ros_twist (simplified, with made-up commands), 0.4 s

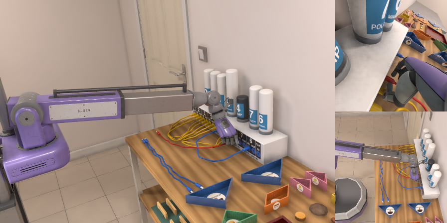R 841 -191 32, 21 24 -95, -5 -97 -25, 5, tips 18 30 104, 18 66 105, 6 34 81, -8 30 73, -18 31 64. Base. Camera 52 -1288 767, 38 84 -38, 89 -45 -11

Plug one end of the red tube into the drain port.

twist: {linear: {x: -0.020, y: 0.000, z: -0.003}, angular: {x: -0.17, y: 0.05, z: 0.03}}
gripper: {position: 0.005}
thumb: {thumb_x: 0.000, thumb_y: 0.003, thumb_z: 0.000}
index: {index_x: 0.000, index_y: 0.000, index_z: 0.000}
middle: {middle_x: 0.000, middle_y: 0.002, middle_z: 0.008}
ring: {ring_x: 0.000, ring_y: 0.000, ring_z: 0.000}
little: {little_x: -0.001, little_y: 0.005, little_z: 0.013}
cmd_vel: {linear: {x: 0.000, y: 0.000}, angular: {z: 0.000}}
